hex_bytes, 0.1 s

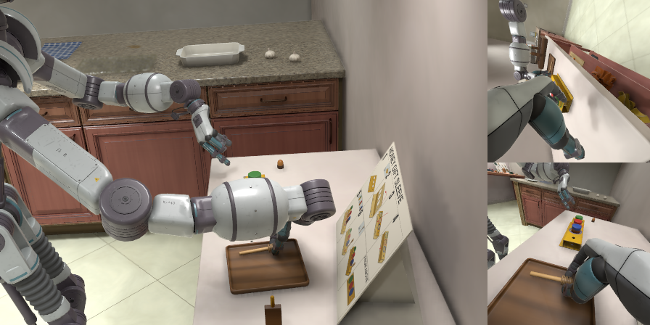R 24 928 1321, -35 94 -1, -2 0 100, 4, tips 21 40 153, 25 75 155, 9 54 81. L -118 875 1808, 67 74 5, 2 -8 100, 74, tips 21 6 153, 22 -122 154, 9 -54 93. Camera 1815, -3 45 89, 100 7 0

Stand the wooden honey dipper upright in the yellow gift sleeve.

83280077C800800800FFF80080080080080080080080080080080080080080080060B800800800800800800800800800
